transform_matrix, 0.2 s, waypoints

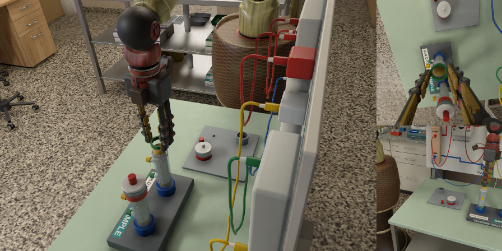R 631 -508 227, 0 -1 -100, 64 77 0, 41. Base. Camera 1240 -523 734, -77 12 -62, 21 97 -8
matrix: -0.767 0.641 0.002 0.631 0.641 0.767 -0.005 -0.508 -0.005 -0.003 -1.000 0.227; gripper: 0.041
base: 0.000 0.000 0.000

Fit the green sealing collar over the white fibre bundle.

matrix: -0.767 0.641 0.005 0.631 0.641 0.767 -0.008 -0.508 -0.009 -0.003 -1.000 0.224; gripper: 0.036
